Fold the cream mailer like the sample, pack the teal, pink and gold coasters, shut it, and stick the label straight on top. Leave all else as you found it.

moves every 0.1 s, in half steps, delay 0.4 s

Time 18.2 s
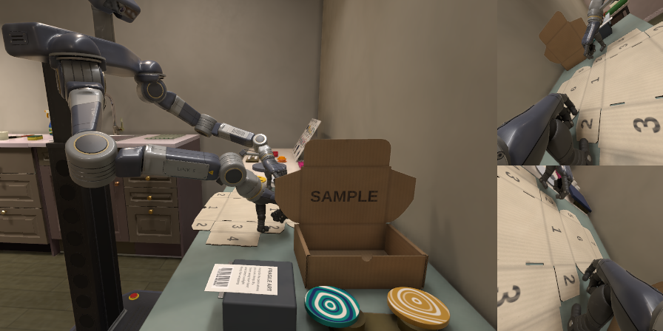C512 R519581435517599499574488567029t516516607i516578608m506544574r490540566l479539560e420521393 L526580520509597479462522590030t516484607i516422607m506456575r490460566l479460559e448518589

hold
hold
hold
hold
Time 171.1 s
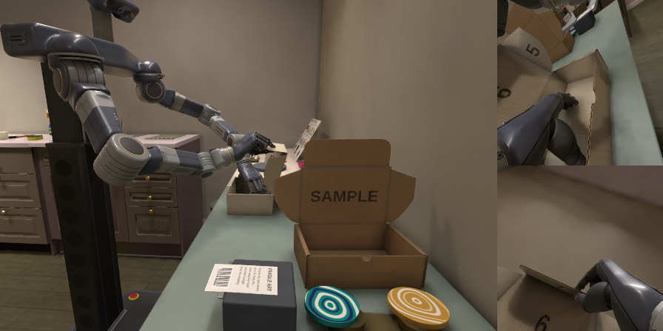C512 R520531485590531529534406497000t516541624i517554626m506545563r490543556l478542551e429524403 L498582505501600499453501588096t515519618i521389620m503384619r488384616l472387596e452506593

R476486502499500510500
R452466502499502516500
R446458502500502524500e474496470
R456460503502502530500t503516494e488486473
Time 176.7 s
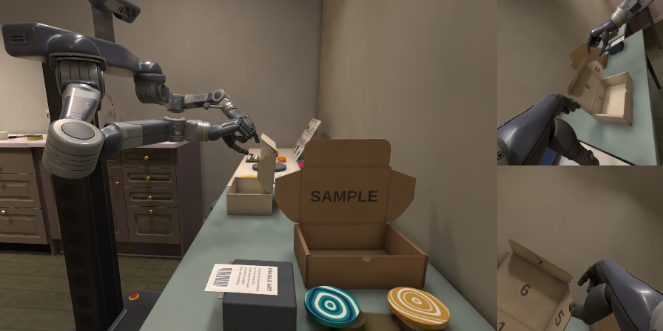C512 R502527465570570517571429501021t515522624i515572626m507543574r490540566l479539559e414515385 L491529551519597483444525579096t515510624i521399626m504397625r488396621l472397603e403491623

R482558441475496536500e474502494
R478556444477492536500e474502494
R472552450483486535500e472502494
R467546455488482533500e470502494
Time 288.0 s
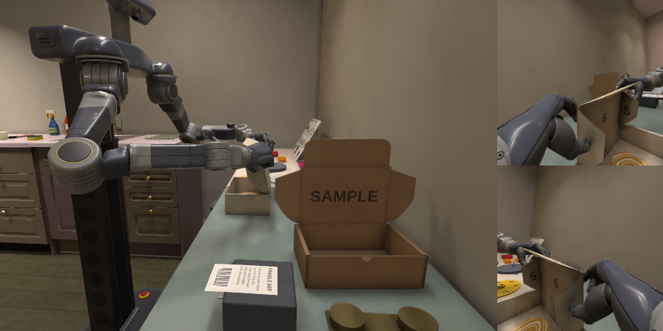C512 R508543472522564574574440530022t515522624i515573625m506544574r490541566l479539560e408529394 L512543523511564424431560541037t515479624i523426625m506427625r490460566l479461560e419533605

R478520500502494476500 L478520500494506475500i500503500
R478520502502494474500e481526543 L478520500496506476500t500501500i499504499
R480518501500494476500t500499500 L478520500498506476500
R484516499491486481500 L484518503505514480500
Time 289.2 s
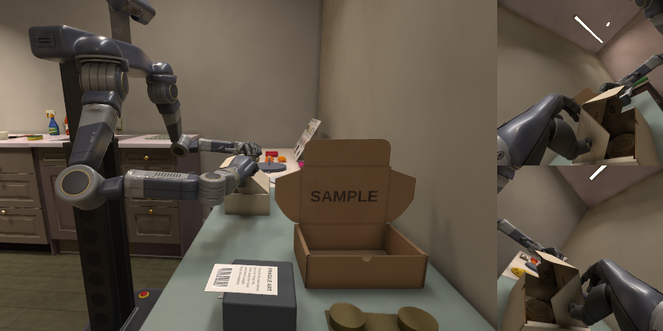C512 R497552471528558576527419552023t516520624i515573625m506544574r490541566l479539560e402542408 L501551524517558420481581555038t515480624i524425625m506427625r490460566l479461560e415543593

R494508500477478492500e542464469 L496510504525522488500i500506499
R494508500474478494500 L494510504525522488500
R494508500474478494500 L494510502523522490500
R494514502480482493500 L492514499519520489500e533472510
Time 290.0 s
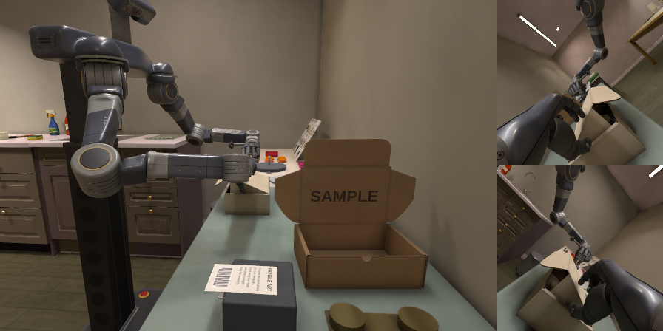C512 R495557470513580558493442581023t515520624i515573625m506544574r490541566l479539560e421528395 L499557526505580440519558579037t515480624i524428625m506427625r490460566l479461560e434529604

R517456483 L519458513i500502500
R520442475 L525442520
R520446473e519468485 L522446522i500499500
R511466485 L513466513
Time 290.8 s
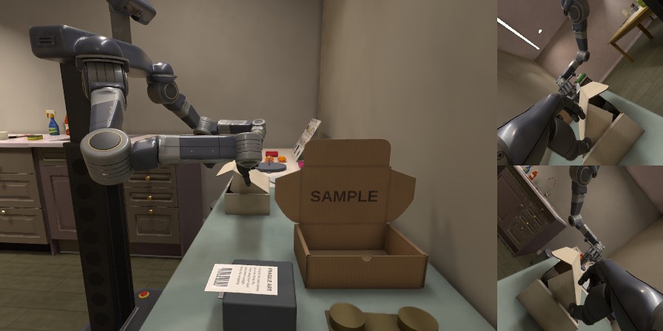C512 R499549465513584552482450585023t515520624i515573625m506544574r490541566l479539560e428519392 L503549531506584447530550581036t515480624i524430625m506427625r490460566l479461560e441521606

Li500498500
L496500500
Li500497500
L496500498
Li501498501
Li501498501
hold
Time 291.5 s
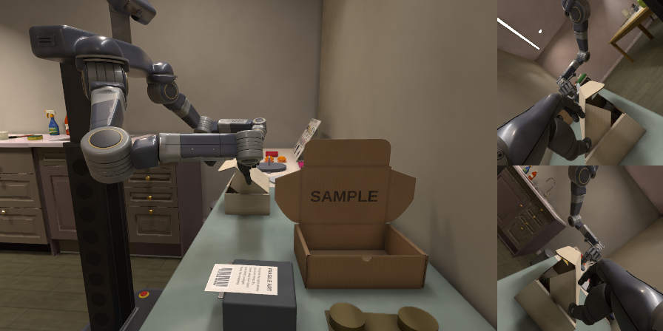C512 R499549465513584552482450585023t515520624i515573625m506544574r490541566l479539560e428519392 L503549531506584446530550581037t515480624i523428625m506427625r490460566l479461560e441521606

hold
hold
R488468501t500491500i500509500 L531496492502500500500i500499500e537482491
R480440505498504500500t500483500i500517500 L564494481506500502500e570468475
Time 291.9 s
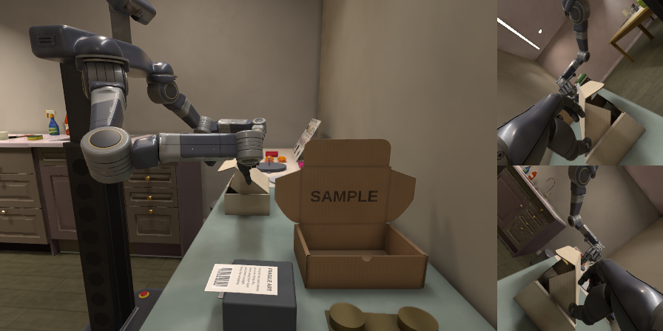C512 R499549465513584552482450585023t515520624i515573625m506544574r490541566l479539560e428519392 L503549531506584446530550581037t515480624i524427626m506427625r490460566l479461560e441521606

R481444513494514506500t500476500i500524500 L568496469515496509500i500501500e581458466
R482462525489526511500t500475498i500524498 L555500460525492516500e577452464
R483476535489532513500 L544504453531492518500
R483484539489532511500 L536506449531492520500
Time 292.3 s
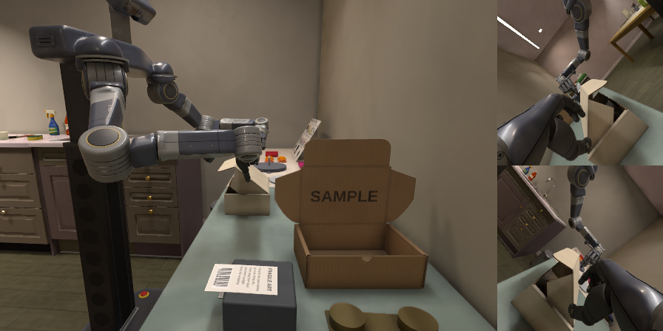C512 R496543465514585552483451585034t515513625i515581625m506544574r490541566l479539560e426517390 L510549529505585448530549582038t515480624i524426626m506427625r490460566l479461560e449518604

R485486541487532511500 L532508448531492520500
R487488541487532513500e517446481 L530510446531492518500
R489488543489532513500e529430482 L524516442527492516500
R487488541489532513500e539420489 L517524435523494514500
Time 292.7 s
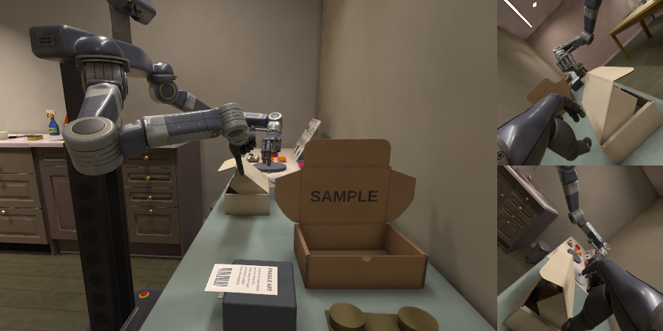C512 R494537471516589542503457590069t515490623i515604624m506544574r490541566l479539560e423514386 L520550521496593464521536591037t515480624i524427626m506427625r490460566l479461560e461510598

R485488543489532513500e548412498 L503534428514496507500
R487488543489532511500e557410510 L495540427
R487486545487532511500 L491542455500500500500
R487488545487532513500 L493540487
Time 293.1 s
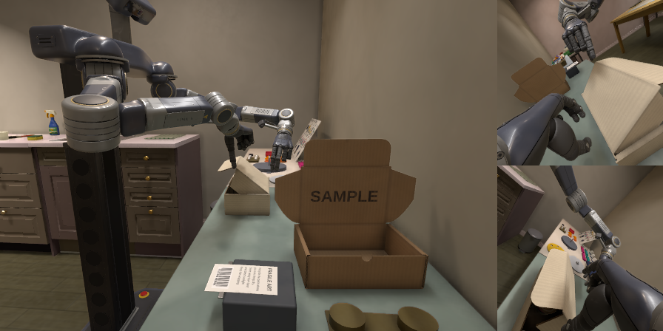C512 R491535480515595528531469590071t515488623i515605623m506544574r490541566l479539560e429498382 L526554508482597486511517598037t515480624i524427626m506427625r490460566l479461560e476501579

R488496547489534513500 L494538502
R492504550489532511500e574490556 L490536503
R496516554493524508500 L484530503
R498526552498514504500 L482524503
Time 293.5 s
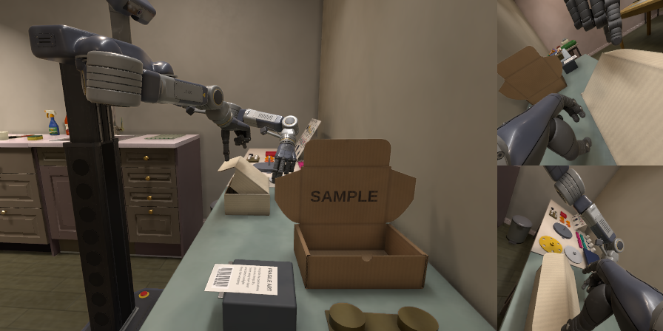C512 R489533488512598517551479584071t515488623i515605623m506544574r490541566l479539560e438483384 L525562497480597488510514598037t515480624i524427626m506427625r490460566l479461560e478503570

R497522534 L486512501
hold
R496500500500500500500
L496500500i499501499
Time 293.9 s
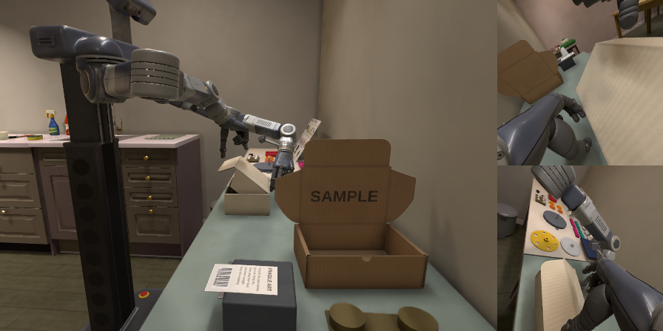C512 R487535498508599508568489573071t515488623i515605623m506544574r490541566l479539560e453480395 L523570498481597487510515598037t515480624i524427626m506427625r490460566l479461560e476508569

Le502494496
hold
R500498502
hold
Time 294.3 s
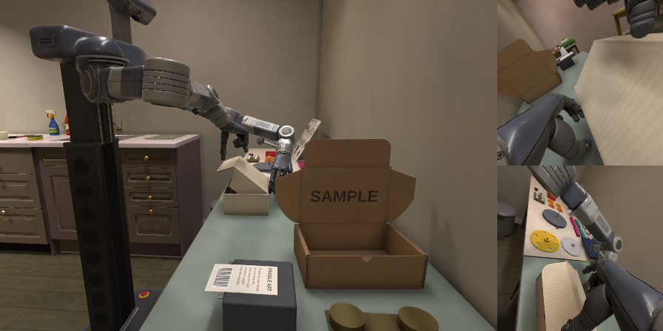C512 R487537501507599508568489572071t515488623i515605623m506544574r490541566l479539560e457483399 L522571498481597487510515598037t515480624i524427626m506427625r490460566l479461560e475509570

hold
hold
hold
hold
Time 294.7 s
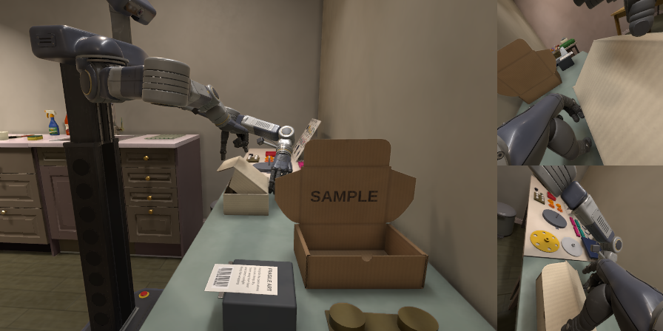C512 R487537501507599508568489572071t515488623i515605623m506544574r490541566l479539560e457483400 L522571498481597487510515598037t515480624i523428625m506427625r490460566l479461560e476508570

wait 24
R498516500
R498532498
R498530496504500494500
R498520496511500489500
R494516496513500487500e470540478
R494514496513500487500
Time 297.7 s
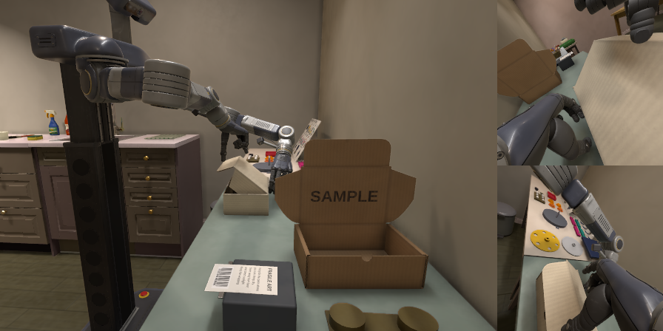C512 R487541501507599508568489572071t515488623i515605623m506544574r490541566l479539560e457486399 L522571498481597487510515598037t515480624i523428625m506427625r490460566l479461560e476508570

R496514496513500487500
R500512496513500487500
R500512496513500487500
R500512496515500487500
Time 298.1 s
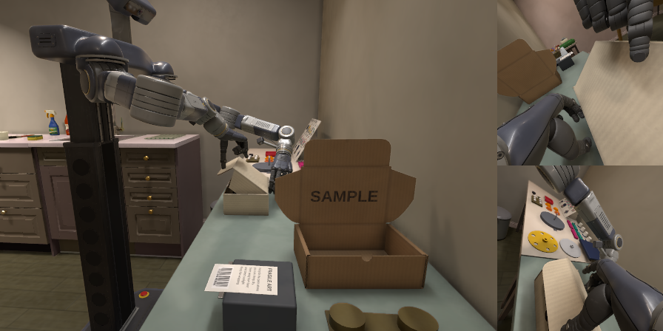C512 R487544500515598515567479571072t515488623i515605623m506544574r490541566l479539560e453492396 L522571498481597487510515598037t515480624i523428625m506427625r490460566l479461560e476508570

R504512494515500487500
R508512495513500487500 Li501499501
R510512497511500489500t498502500
R510514499507498492500t498503500
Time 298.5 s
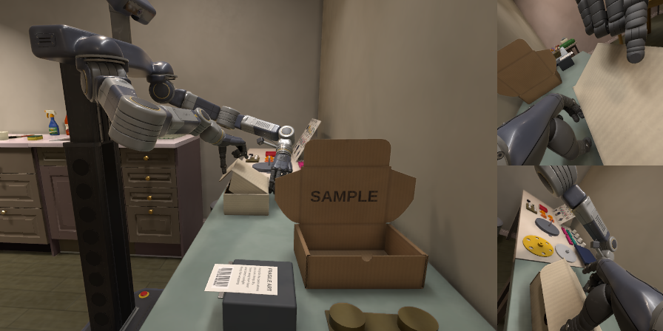C512 R488547500523594525565466568072t516487622i515605623m506544574r490541566l479539560e444503392 L522571498481597487510515598037t515480624i523428625m506427625r490460566l479461560e476508570

R506522500498498500500t497505501
R502530504491500507500t497505501
R500536506489500511500t497505501
R502534506487500511500 Li501498500
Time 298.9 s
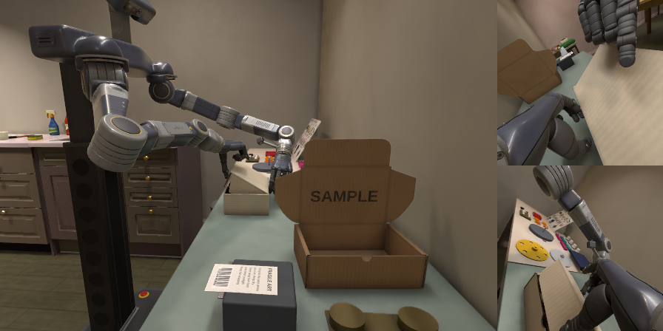C512 R490549499531589533562455564072t517487622i515605623m506544574r490541566l479539560e433513391 L522571498481597487510515598037t515480624i524428625m506427625r490460566l479461560e476508570

R504528506483500515500t496505501
R505518508479500518500e576442526
R501510508481500517500e570440527
R495504508485500515500e551452522
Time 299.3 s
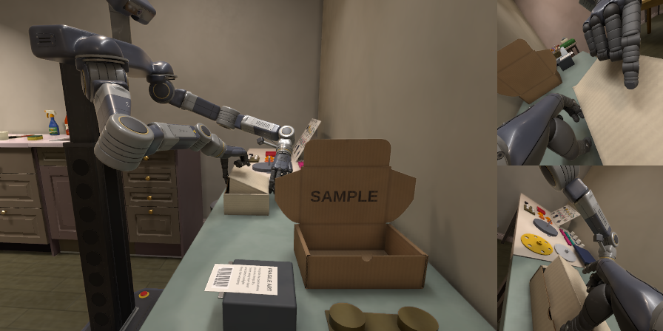C512 R490556499525593528564462567071t516488622i515605623m506544574r490541566l479539560e436513392 L522571498481597487510515598037t515480624i523428626m506427625r490460566l479461560e476508570

R485502507483500515500
R477504506479498516500
R475510508476498520500i502498501
R483512509478500522500t501498500i502497502 L498498502i499500500
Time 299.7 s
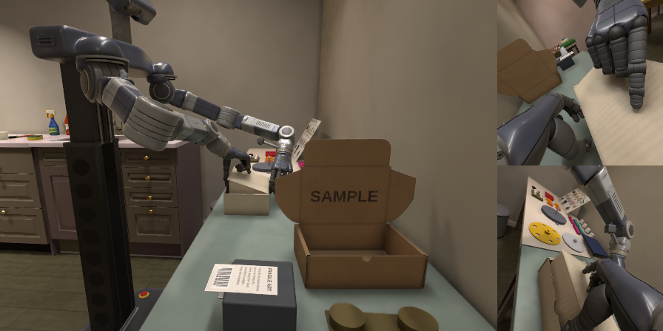C512 R490560500514598515568480571070t515489623i515605623m506544574r490541566l479539560e449504397 L522571498481597487510515598037t515480624i524427625m506427625r490460566l479461560e476508570

R490510505485500515500t502496500i502496502 Li499501500
R494508502t502496500
Ri502496502
R494502500
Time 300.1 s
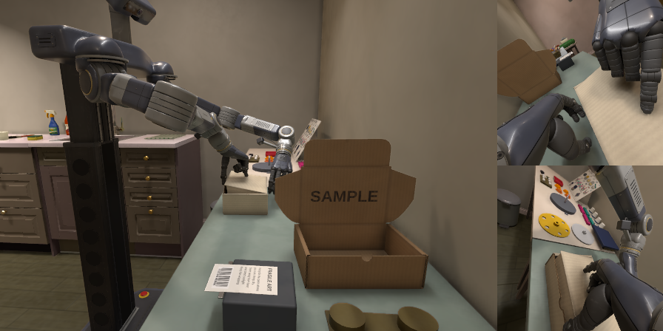C512 R486561501501600500569499573068t513492623i514608622m506544574r490541566l479539560e458495403 L522571498481597487510515598038t515480624i524426625m506427625r490460566l479461560e476508570

R496488500i502495502
R496474502e506474500
R498466502i500498501
R498464502i499502499
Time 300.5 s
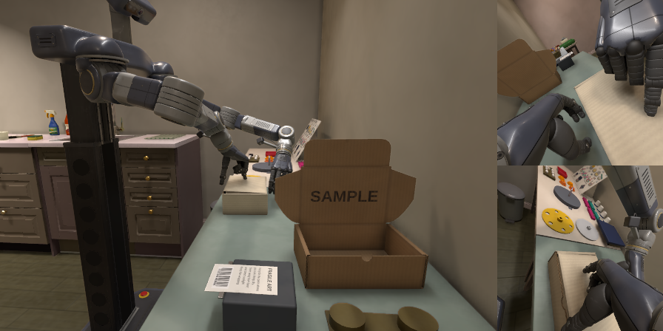C512 R485562501497600496569505572072t515488623i515607623m506544574r490541566l479539560e461493407 L522571498481597487510515598037t515480624i523427625m506427625r490460566l479461560e476508571

R498466500
R498470498
R498482500
R498492502i500504499
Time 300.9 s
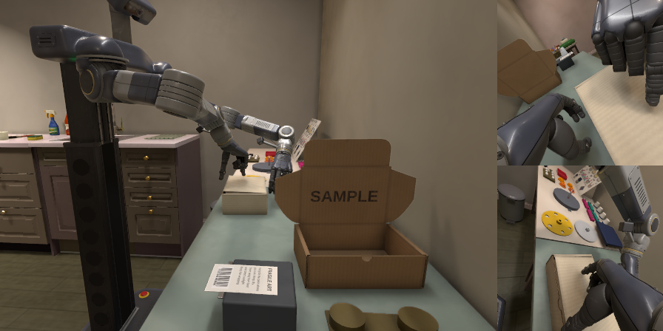C512 R485556501496600496569505573070t515488623i516603625m506544574r490541566l479539560e462488407 L522571498481597487510515598037t515480624i523427625m506427625r490460566l479461560e476508571

hold
hold
L504464506
L509430515500498498500t500505500i500495500m500495500
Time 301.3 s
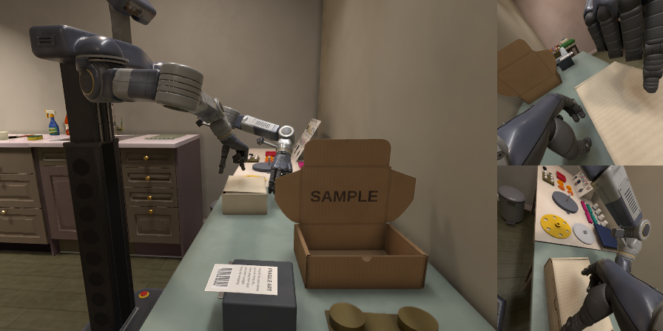C512 R485552501496600496569505573069t515488623i515602625m506544574r490541566l479539560e462485406 L522571498481597487510515598037t515480624i523427625m506427625r490460566l479461560e476508571

L508430529496486496500t500513500i500487500m500486500
L501450542495474492500t500521500i500479500m500479500e476490580
L498468556493468489500t501523501i500475500m500475500e459500593
L497478564491466489500t500521499m500479500e447510588
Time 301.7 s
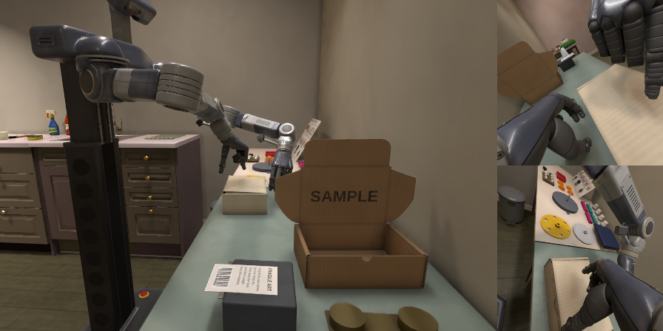C512 R485552501496600496569506573071t515488623i515605624m506544574r490541566l479539560e462485407 L523566499481597487510515598037t515480624i523427625m506427625r490460566l479461560e476507571

L495484566491466489500i500491499e440514582
L495484566493466489500i500496499
L495484566493466489500
L497484564491466489500
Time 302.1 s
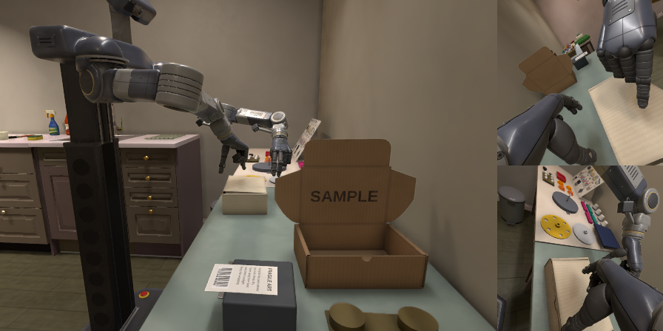C512 R485552501496600496569506573071t515488623i515605624m506544574r490541566l479539560e462485406 L524556510492598479489520597093t515506624i524398626m506399626r490460566l479461560e467505593

L497486564491464489500e430510551
L496486560493468489500e437504543
L495492536496480494500
L497498510
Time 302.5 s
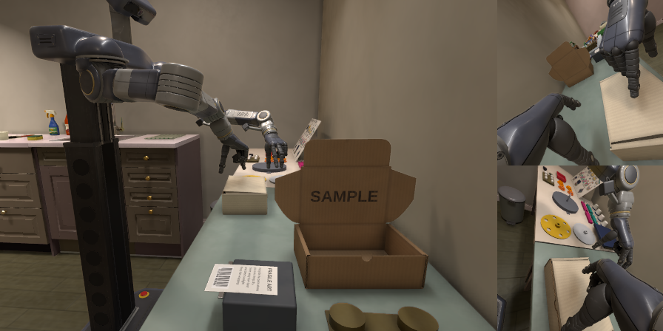C512 R485552501496600496569506573071t515488623i515605624m506544574r490541566l479539560e462486406 L524553523505596474469526591096t515512623i524396625m506394625r490460566l479461560e456507605

hold
hold
hold
hold
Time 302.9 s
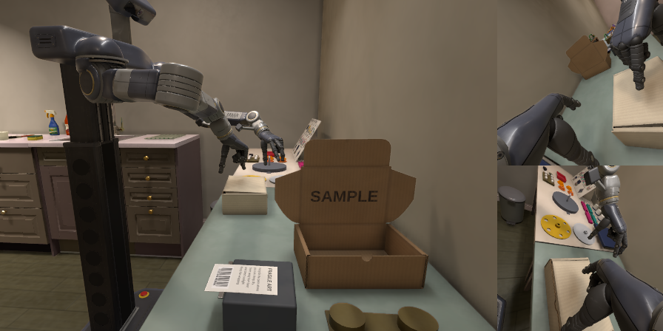C512 R485552501496600496569506573071t515488623i515605624m506544574r490541566l479539560e462486406 L524551533516594471454533582096t515512623i524396625m506394625r490460566l479461560e443509614

B496499501
L498498500 B486497503
B471494505
B457491508
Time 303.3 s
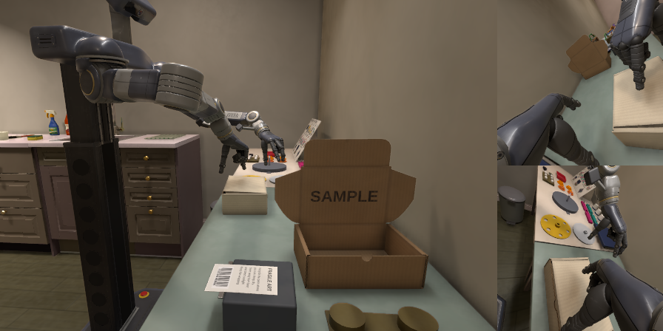C512 R485552501496600496569506573071t515488623i515605624m506544574r490541566l479539560e462486406 L524551533516595472454532583096t515512623i524396625m506394625r490460566l479461560e443509614

R486494497 B448488510
B444487511
B445488510
B450489509
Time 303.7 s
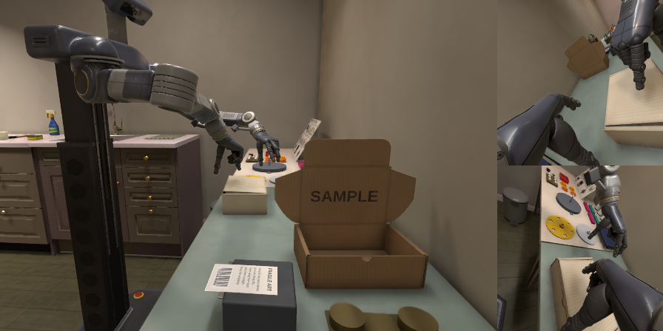C512 R478552501496600496568506573071t515488623i515605624m506544574r490541566l479539560e457485406 L517551533515595472453532582096t515512623i524396625m506394625r490460566l479461560e436509613

B461491508
B474494506
B489498503
hold
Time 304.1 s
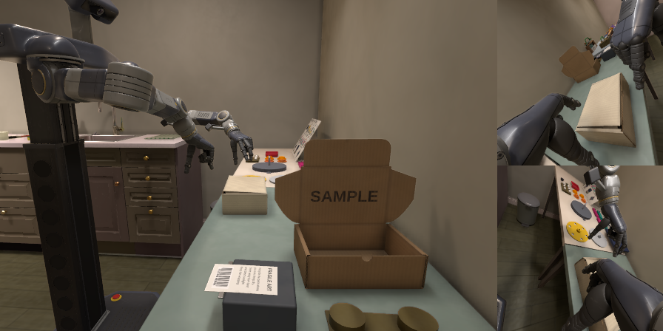C512 R452551500497600496566505575071t515488623i515605624m506544574r490541566l479539560e436485405 L490550533517595472451533581096t515512623i524396625m506394625r490460566l479461560e409509611

hold
hold
hold
hold
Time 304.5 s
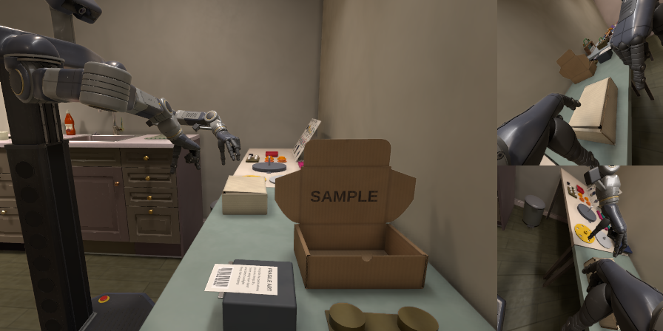C512 R442552500497600496564505576071t515488623i515605624m506544574r490541566l479539560e426486404 L480550533518595473449533580096t515512623i524396625m506394625r490460566l479461560e395509609

hold
hold
hold
hold
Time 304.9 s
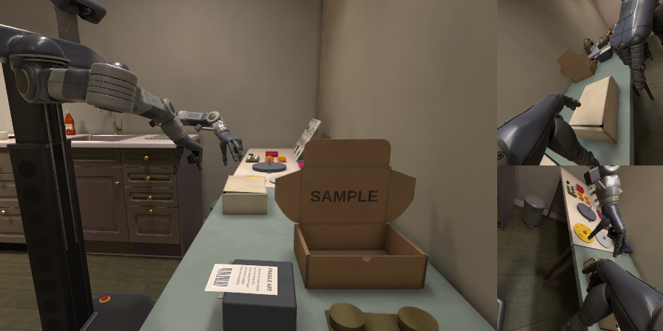C512 R443552500497600496564505576071t515488623i515605624m506544574r490541566l479539560e426486404 L481551534517595473449532580096t515512623i524396625m506394625r490460566l479461560e395509610

R509500457504504494500t500503501i499497501
R520502415507510486500t500511501i499489501
R524502397509512485500t500511501e421502408
R526504398511512485500t500512500i500487500
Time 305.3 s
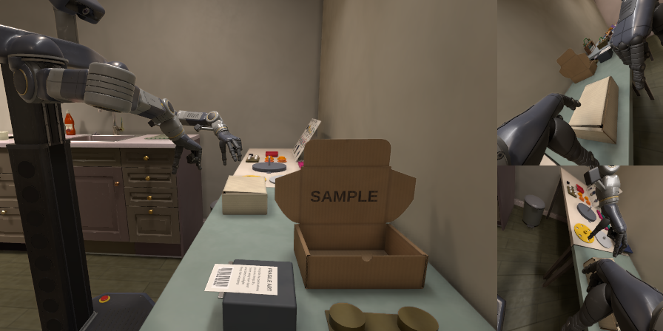C512 R443552500497600495564506576071t515488623i515605624m506544574r490541566l479539560e426486404 L481551534517595473449532580096t515512623i524396625m506394625r490460566l479461560e395509610

R527504400509510485500t500511500i500488500
R525504404509510485500t500512500i500487500
R527504404509512487500t500513500i500487500e410492447
R527504402509512487500t500511500i500488500e417484460
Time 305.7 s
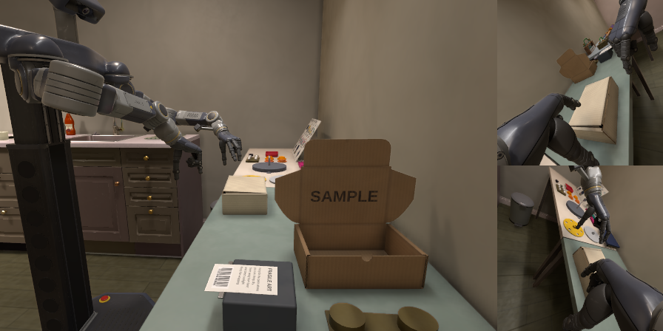C512 R448552483505600501569495572055t515499625i515594625m506544574r490541566l479539560e415487390 L480550533517595473449532580096t515512623i524396625m506394625r490460566l479461560e395509610

R527504400509512485500t500510500i500495500e420482468
R525504402509512485500t500508500i500495500
R525504402509510485500t500499500
R527504404509510485500t501508498i502486498m500500498r500500498l500500498
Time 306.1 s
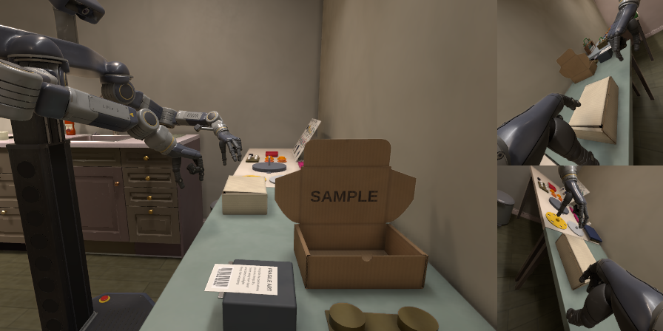C512 R456553460518598508574481564030t515515624i515577625m506544574r490541566l479539560e389486373 L481551534517595473449532580096t515512623i524396625m506394625r490460566l479461560e395509610

R527504404509512485500t500501500i500498500m500500501r500499500l501500500
R527504404509512485500t501513498i501490498m500500499r500500499l500500499
R527502404509512485500t500499501i499505501m500500501r500500501l500500501
R527502404509512487500
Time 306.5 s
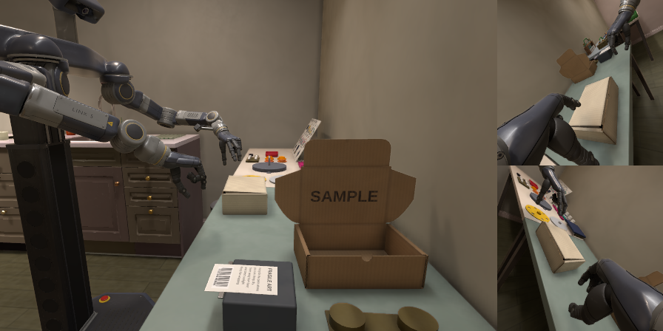C512 R463554438530594513576468556021t515520624i515570625m506543574r490541566l479539559e376480369 L481551533517595473449532580096t515512623i524396625m506394625r490460566l479461560e395509610

R525504406509510487500m500500501
R525504406507510484500
R527504404509512485500
R527504404509512485500
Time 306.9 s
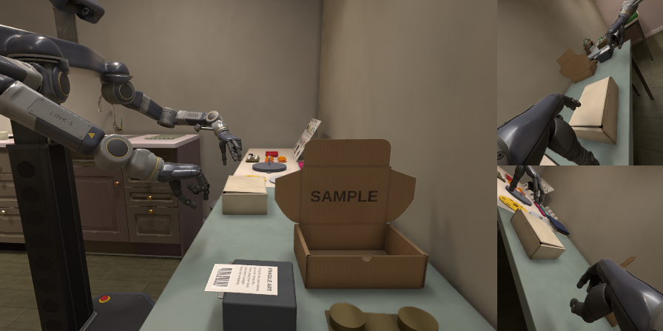C512 R469555417541590517577456546016t515525624i515569625m506543574r490540566l479539559e372475369 L481551533517595473449532580096t515512623i524396625m506394625r490460566l479461560e395509610

R527504406509512485500
R527504406509512485500e502548502
R527504406509512485500e502562504
R525506404509512485500e511558509
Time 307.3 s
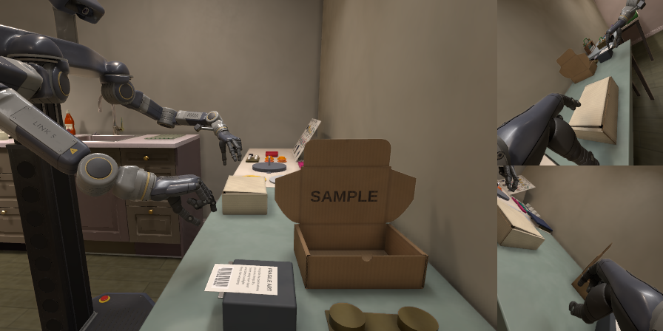C512 R476556396552583519575445537019t515523625i515571625m506543574r490540566l479539560e373478369 L481551533517595473449532580096t515512623i524396625m506394625r490460566l479461560e395509610

R527510410509512485500
R530514418507512484500
R533524432505508488500e552568530
R532530442503506492500e563570541
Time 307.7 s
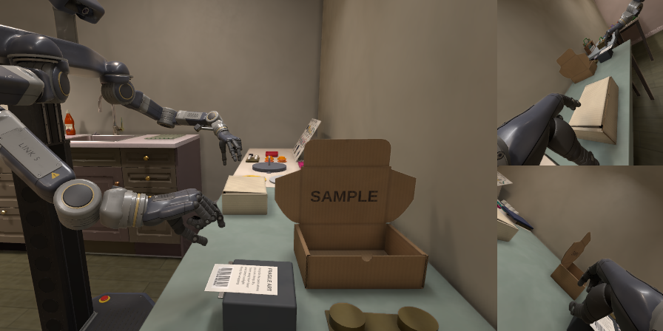C512 R482557378562576520571435527019t515523625i515571625m506543574r490540566l479539560e373487369 L481551533517595473449532580096t515512623i524396625m506394625r490460566l479461560e395509610

R521530465
R507520486500504500500t495489502
Rt493484503
R502514496t492481503
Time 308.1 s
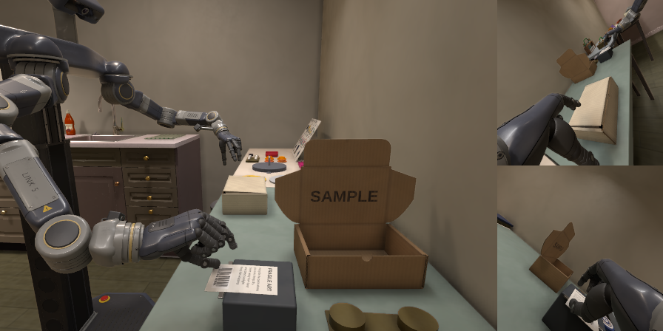C512 R490561360571568520565427518010t519532623i515571625m506543574r490540566l479539560e385503376 L480550534517595473449532580096t515512623i524396625m506394625r490460566l479461560e395509610

Rt491478503
Rt490475503
Rt489473503
Rt488472502 Lt511493502i500494498m500498500
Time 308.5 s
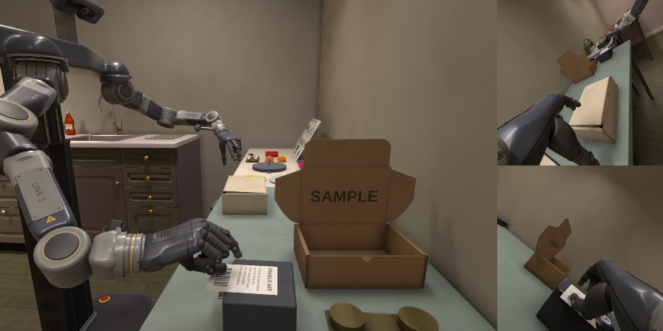C512 R491561359571568520565426517006t520535622i515571625m506543574r490540566l479539560e387505377 L480551534517595472449533580096t515512623i524396625m506394625r490460566l479461560e395509610

Rt487470502 Lt543468499i501483492m500489498r500502510l500500502
Rt487468502 Lt559438483i503468479m499470490r498481544l498496524
Rt486467501 Lt546415463i503470478m498460481r493432551l489468544
Rt486466501 Lt502413452m498472485r493400521l485429531
Rt486465500 Lt481441465m499486489r495418492l484422501
